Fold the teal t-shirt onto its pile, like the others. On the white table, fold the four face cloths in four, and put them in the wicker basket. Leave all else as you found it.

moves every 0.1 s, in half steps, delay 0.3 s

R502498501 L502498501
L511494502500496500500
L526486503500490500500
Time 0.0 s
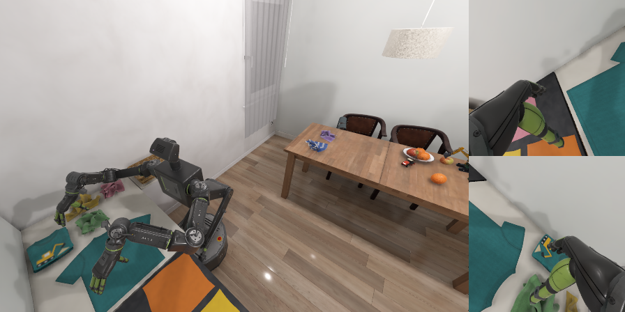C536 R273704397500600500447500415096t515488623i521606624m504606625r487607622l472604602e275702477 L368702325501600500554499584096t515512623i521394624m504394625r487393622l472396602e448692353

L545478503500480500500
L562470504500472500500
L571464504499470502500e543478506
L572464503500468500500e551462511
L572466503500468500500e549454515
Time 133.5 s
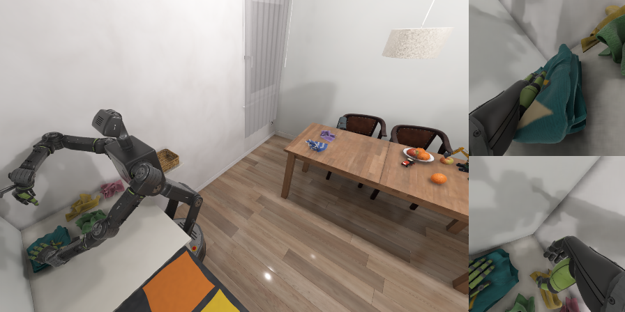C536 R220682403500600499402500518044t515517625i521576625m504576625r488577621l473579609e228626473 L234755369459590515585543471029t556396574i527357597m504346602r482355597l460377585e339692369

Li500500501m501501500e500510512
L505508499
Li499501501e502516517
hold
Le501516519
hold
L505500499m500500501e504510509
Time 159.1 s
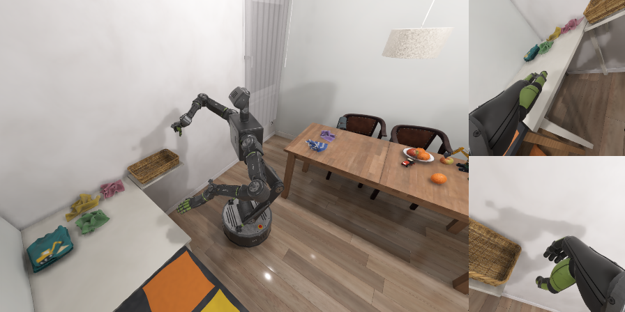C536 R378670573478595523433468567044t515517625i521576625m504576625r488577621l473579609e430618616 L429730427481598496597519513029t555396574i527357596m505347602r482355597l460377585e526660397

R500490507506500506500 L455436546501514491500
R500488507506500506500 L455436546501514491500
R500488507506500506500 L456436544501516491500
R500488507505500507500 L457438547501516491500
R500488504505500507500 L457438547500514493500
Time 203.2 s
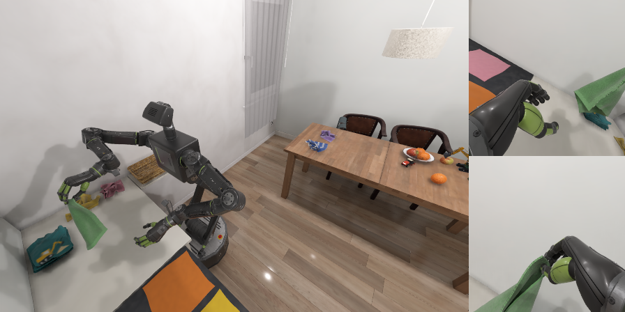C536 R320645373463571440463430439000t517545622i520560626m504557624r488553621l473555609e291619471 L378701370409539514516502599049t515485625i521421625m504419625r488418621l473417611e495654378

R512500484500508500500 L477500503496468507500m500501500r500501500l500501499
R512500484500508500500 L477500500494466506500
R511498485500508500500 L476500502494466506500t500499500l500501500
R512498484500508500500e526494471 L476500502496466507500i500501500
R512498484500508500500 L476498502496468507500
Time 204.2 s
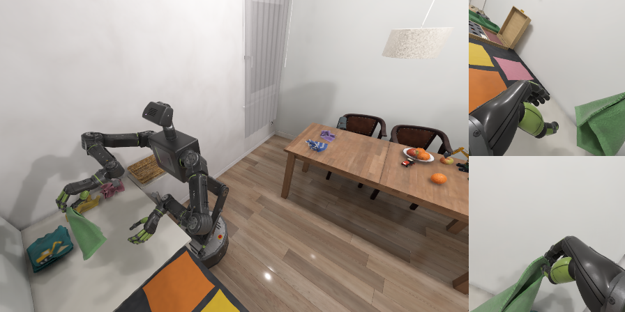C536 R326646363454571446454430446000t517545622i520560626m504557624r488553621l473555609e303618455 L366701368412524458458504591050t515486625i521421625m504420625r488420621l473418609e457678366

R511500485499508502500 L473500503496468507500t500499500l500501500e460598576
R511500485499508502500 L476500502494468506500i500501500m500501500e459592587
R512498484500508500500 L474500501494468506500r500501500e453576586
R512498484500508500500 L474500501496468507500e444558581
R512498484498508499500 L472500500496468507500e439544578
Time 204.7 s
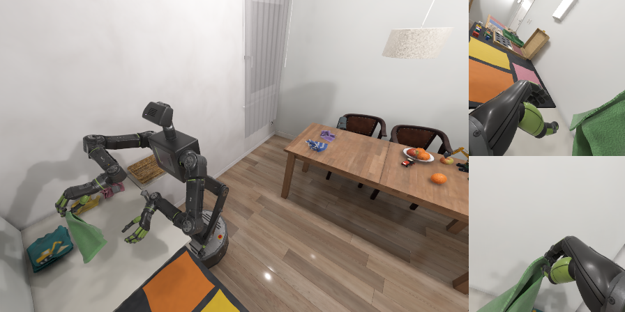C536 R329646358450571450450429450000t517545622i520560626m504557624r488553621l473555609e310619448 L360701367428518433432503574049t515485625i521421625m504420625r488420621l473419609e442700379

R512498484498508499500 L472500500493466508500i500501500m500501500e435530573
R512498484500508500500e525516477 L474500501494468506500e434520566
R509500489500506500500e518522481 L478498501497474505500e444510553
R507500492499504502500e512520486 L484498500497482505500e457504538
R505496496499502502500e508512491 L492498502498490503500e477500519
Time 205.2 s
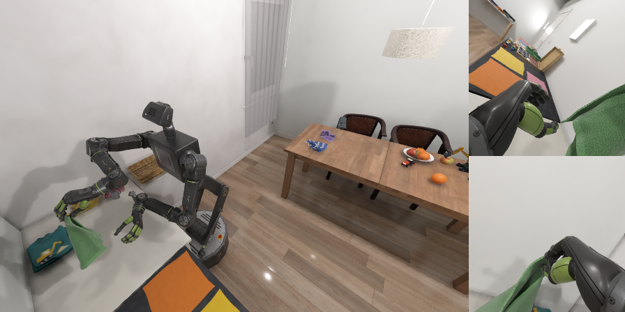C536 R332646353447571454446429454000t517545622i520560626m504557624r488553621l473555609e317620442 L354702366451511413413502549048t515485625i521422625m504422625r488421621l473419609e427715401

hold
hold
hold
hold
hold
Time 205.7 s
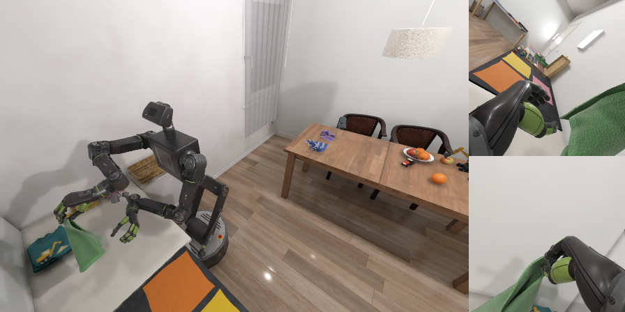C536 R333647351445571455445429455000t517545622i520560626m504557624r488553621l473555609e320624439 L351702365462509408408500539047t515485625i521422625m504422625r488421621l473419609e418716409

hold
hold
hold
hold
hold
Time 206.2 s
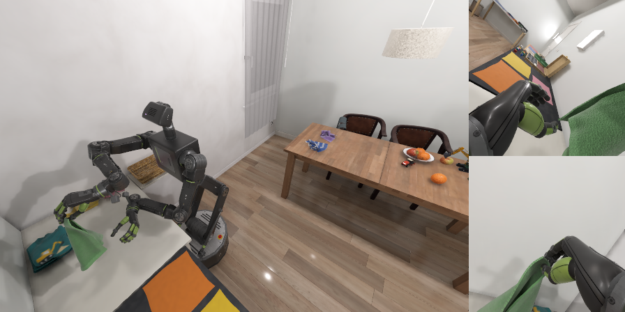C536 R333647351445571455445429455000t517545622i520560626m504557624r488553621l473555609e320624439 L351702365461509408408500539047t515485625i521422625m504422625r488421621l473419609e418716409

hold
hold
hold
hold
hold
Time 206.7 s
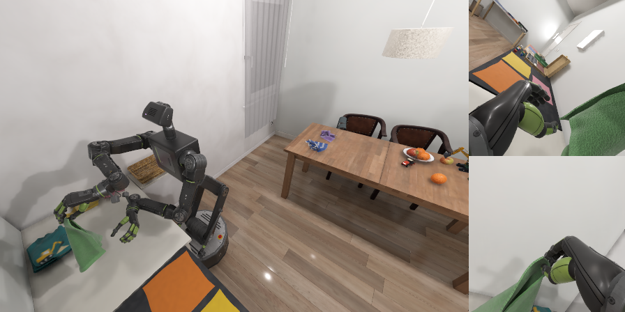C536 R333647351445570455445429455000t517545622i520560626m504557624r488553621l473555609e320624439 L351702365461509408408500539047t515485625i521422625m504422625r488421621l473419609e418716409

hold
hold
hold
hold
hold
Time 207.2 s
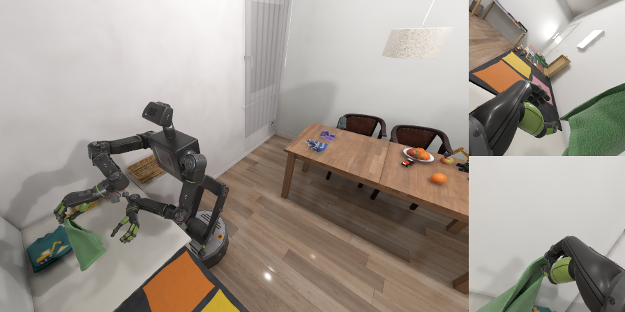C536 R333647351445570455445429455000t517545622i520560626m504557624r488553621l473555609e320624439 L351702365461509408408500539047t515485625i521422625m504422625r488421621l473419609e418716409

hold
hold
hold
hold
hold
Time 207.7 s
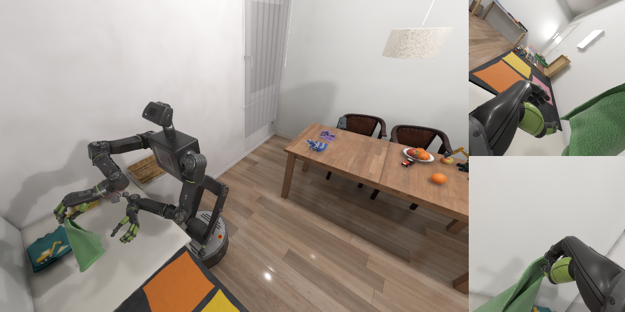C536 R333647351445570455445429455000t517545622i520560626m504557624r488553621l473555609e320624439 L351702365461509408408500539047t515485625i521422625m504422625r488421621l473419609e418716409

hold
hold
hold
hold
hold
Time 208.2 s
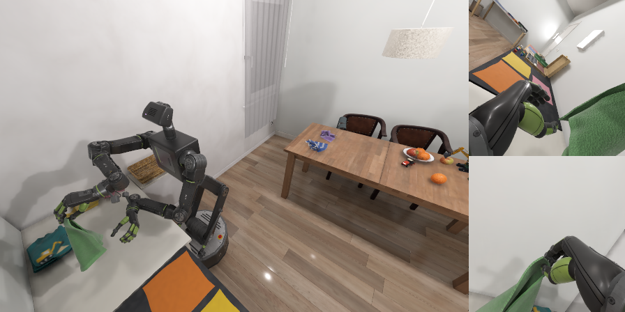C536 R333647351445570455445429455000t517545622i520560626m504557624r488553621l473555609e320624439 L351702365461509408408500539047t515485625i521422625m504422625r488421621l473419609e418716409

hold
hold
hold
hold
hold
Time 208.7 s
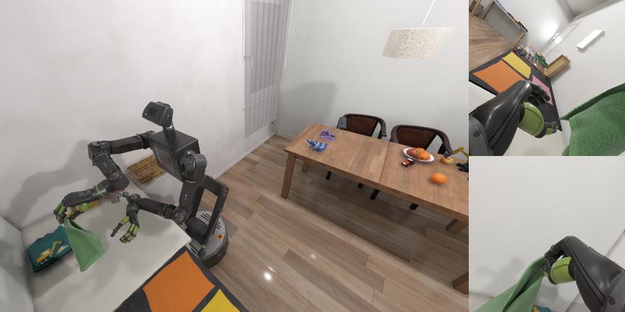C536 R333647351445570455445429455000t517545622i520560626m504557624r488553621l473555609e320624439 L351702365461509408408500539047t515485625i521422625m504422625r488421621l473419609e418716409

hold
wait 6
L498498496r500502500l500502500
L495498493t500494499i500503500m500502500r500504500l500504500e499504509
L494498487500502500500t500496500m500503500e499506513
L493500484500504500500t500491499i500505500r500504500l500504500e501504510
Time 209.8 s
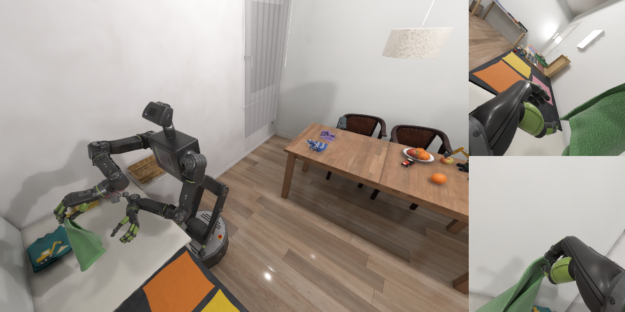C536 R333647351445570455445429455000t517545622i520560626m504557624r488553621l473555609e320624439 L351702365461509408408500539047t515485625i521422625m504422625r488421621l473419609e418716409

L492498482t500498500m500504500l500503500e500502504
L492500482500504500500t500494499i500504499r500504500l500504500e500502504
L492500482500504500500t500499500i500503500m500504500l500503500
L493498484500504500500t500494499i500504499m500501499r500503500l500503500
L494498487t500500501i500502501m500503500
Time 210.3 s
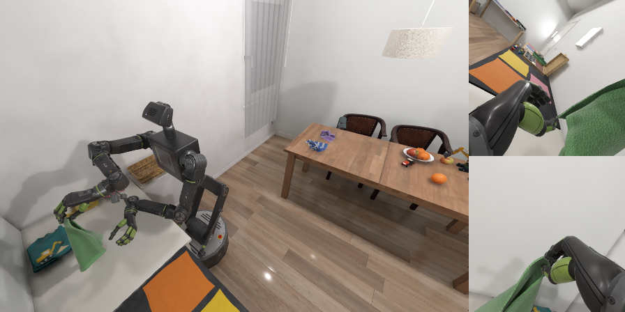C536 R333647351445570455445429455000t517545622i520560626m504557624r488553621l473555609e320624439 L349702361460509409409500541036t515477624i521427625m504425625r488426621l472424609e418717411

L496498491498502499500t500493499i500503500m500503500
L498498496t500502501i500500501
Lm500501500
Li500499500
hold
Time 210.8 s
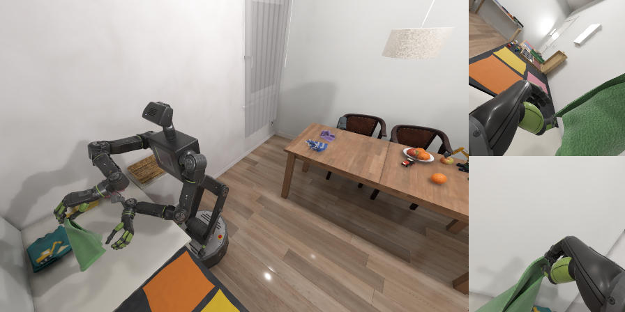C536 R333647351445570455445429455000t517545622i520560626m504557624r488553621l473555609e320624439 L347702357457509410410500543028t515474624i521431625m504430625r488430621l472428609e417716410

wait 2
L501500491
L500502484t500499500i500501500r500501500l500501500
L496502479
L491502479t500498500r500502500l500502500
L491500479t500493498i500503499m500502499
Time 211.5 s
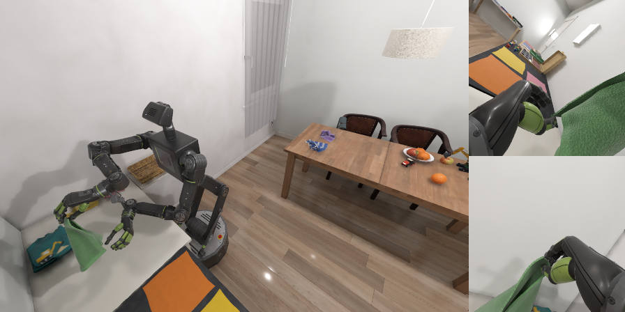C536 R333647351445570455445429455000t517545622i520560626m504557624r488553621l473555609e320624439 L347703356457509410410500543029t515475625i521431625m504431625r488430621l472428609e417716410

L492498482t500496500i500504500m500504500r500504500l500504500
L492498486t500495499i500503500m500501500
L493498489t500499501i500502501m500503501r500504500l500504500
L496500495t500498500i500504500m500504500r500504500l500504500
L497498501t500498500i500505500r500505500l500505500
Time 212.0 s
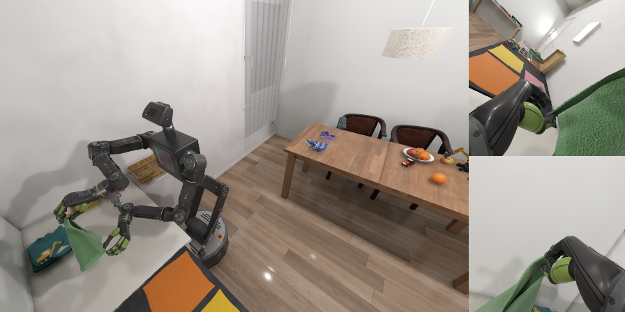C536 R333647351445571455445429455000t517545622i520560626m504557624r488553621l473555609e320624439 L345703350457509410410500543021t515470624i521434625m504433625r488433621l472431609e416715408

Lt500496500i500506500m500505500r500505500l500505500
L498498503i500505500m500505500r500505500l500505500
L498498503t499497500i500505500m500505500r500505500l501505500
L498498503t499496500i500506500m500505500r500505500l501505500
Lt500496500i500506500m500505500r500505500l500505500
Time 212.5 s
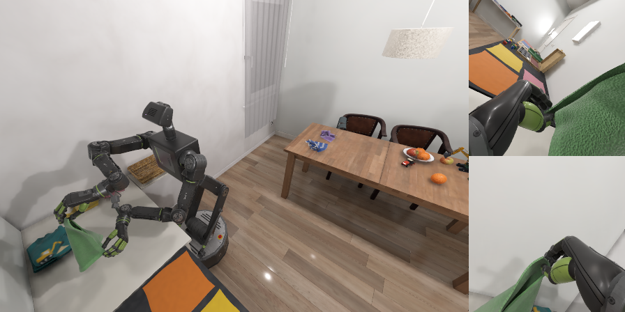C536 R333647351445570455445429455000t517545622i520560626m504557624r488553621l473555609e320624439 L344704348457509410410500543013t516467624i521440626m504438625r488440621l472438609e415714408

Lt500496500i500506499m500505500r500505500l500505500
Lt500495500i500507499m500505500r500505500l500505500
Lt500494500m500505500r500505500l500505500
Lt500498499i500507498m500506499r500504500l500504500
Lt500492498i499505499m500503499
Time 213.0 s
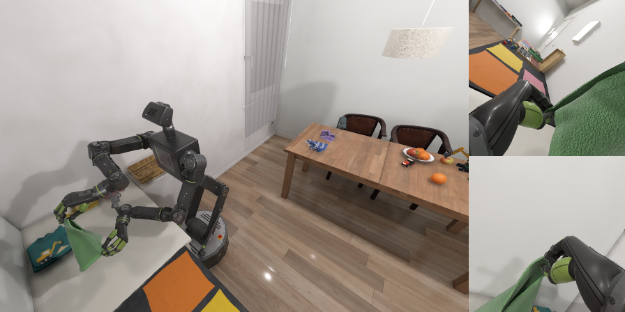C536 R333647351445570455445429455000t517545622i520560626m504557624r488553621l473555609e320624439 L343704348457509410410500543002t515464625i521447626m504446626r488447622l472445609e414714408

Lt501483494i499510496m500505497
Lt502475491i498513495m500506496
Lt503472489i498514494
hold
Lm501506497
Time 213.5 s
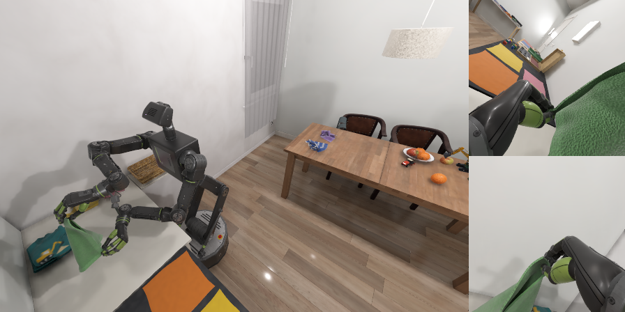C536 R333647351445571455445429455000t517545622i520560626m504557624r488553621l473555609e320624439 L343704348457509410410500543001t515465626i521449626m504449626r488453622l472451609e414714408

Li502515494
hold
hold
hold
hold
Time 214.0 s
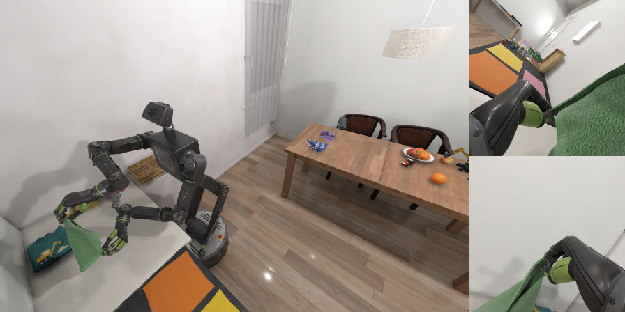C536 R333647351445571455445429455000t517545622i520560626m504557624r488553621l473555609e320624439 L343704348457509410410500543000t513463625i517448626m504449626r488453622l472451609e414714408

hold
hold
hold
hold
hold
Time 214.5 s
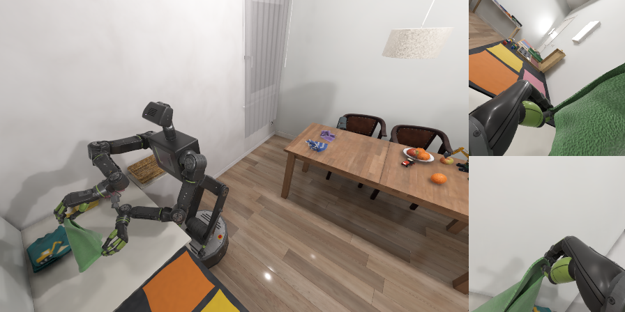C536 R333647351445570455445429455000t517545622i520560626m504557624r488553621l473555609e320624439 L343704348457509410410500543000t515463625i520448626m504449626r488453622l472451609e414714408

hold
hold
hold
hold
hold
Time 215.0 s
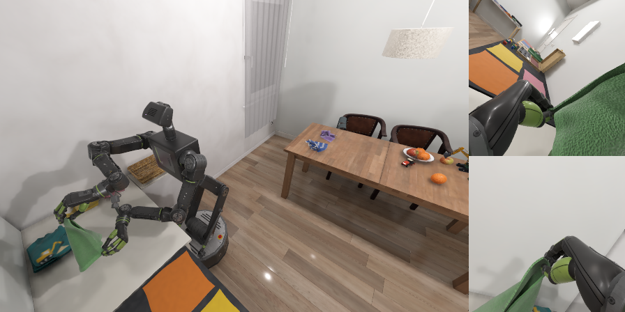C536 R333647351445570455445429455000t517545622i520560626m504557624r488553621l473555609e320624439 L343704348457509410410500543000t515463625i520448626m504449626r488453622l472451609e414714408

hold
hold
hold
hold
hold
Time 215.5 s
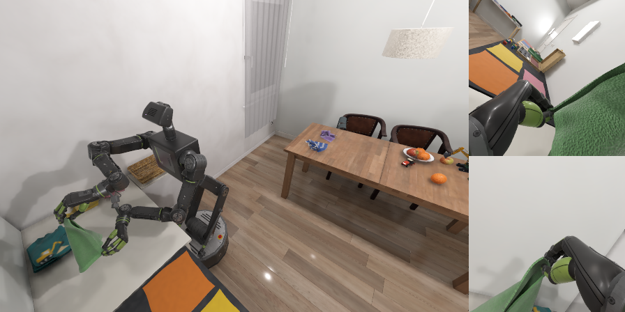C536 R333647351445571455445429455000t517545622i520560626m504557624r488553621l473555609e320624439 L343704348457509410410500543000t515463625i520448626m504449626r488453622l472451609e414714408

hold
hold
hold
R499498506501500498500 L504494500499508502500
R496498511501498498500e485512505 L507492500499516502500e532506484
R493498517499496497500 L512492500499524502500e550508478
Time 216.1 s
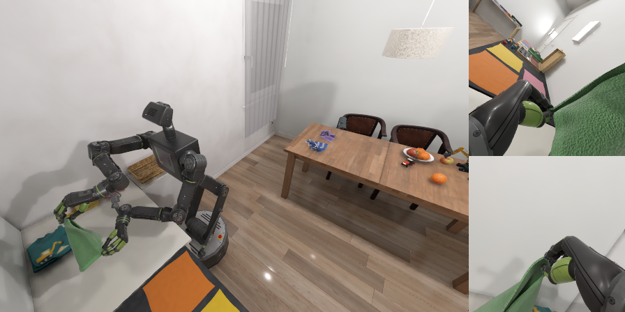C536 R333647351445571455445429455000t517545622i520560626m504557624r488553621l473555609e320624439 L343704348457509410410500543000t515463625i520448626m504449626r488453622l472451609e414714408

R491500520500496496500 L513490501498530503500e562508476
R491500520500496496500 L513488501498534503500
R491502520500494496500 L512490500498534503500
R490502522501494494500 L512490500496534502500
R490502522501496494500 L512490500496534502500
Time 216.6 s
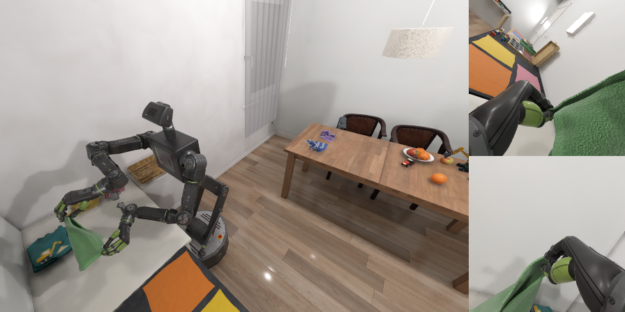C536 R332647353448572454445431454000t517545622i520559626m504557624r488553621l473555609e316625441 L345702348443507418418499557000t515463625i520448626m504449625r488453622l472451609e424716404

R489504519500496496500 L510488499498534503500
R489504519500496496500l500499500 L510488499498534503500
R488504521500496496500 L509488501498534503500
R490504522500494496500 L508490502498534503500e564470465
R490504522501494494500r500499500 L508490502498534503500
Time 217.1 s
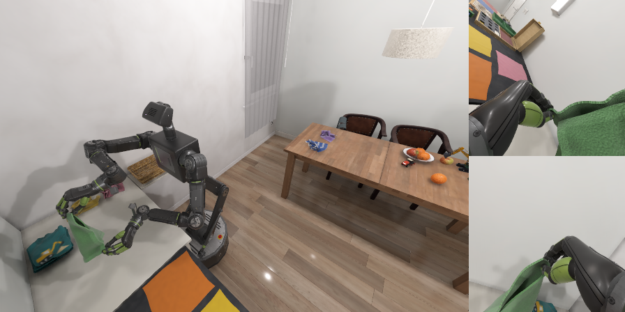C536 R329648358453575453444433451000t517544622i520559626m504556624r488553621l473555609e309626446 L347700348420503440440498580000t515463625i520448626m504450625r488453622l472451609e443715398

R490504522501496494500 L507488500496534502500
R488504521500496496500 L507488500496534502500
R488506521500494496500 L506488501498534503500
R488506521500494496500e477502524 L503490502498534503500
R488506521500496496500 L503490502496534502500
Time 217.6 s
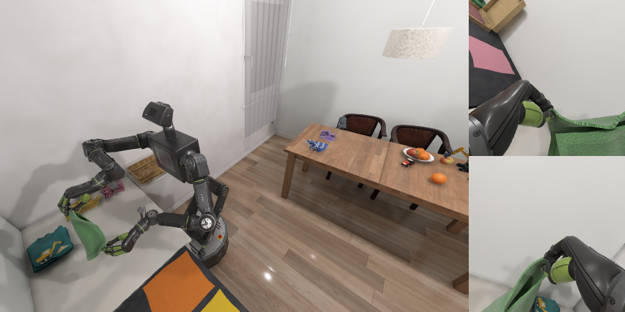C536 R327650363459577451443437448000t517544622i520559626m504556624r488553621l472554609e303627451 L348697349405500468468499595000t515463625i520448626m504450625r488453622l472451609e460707389

R488504521500496496500 L503488502495532497500
R490506522501494494500e479520520 L503486502494532490500
R488506521501494494500 L501486503495530485500
R487508522500496496500 L501488503493530484500
R488506521500496496500 L501486503492530486500
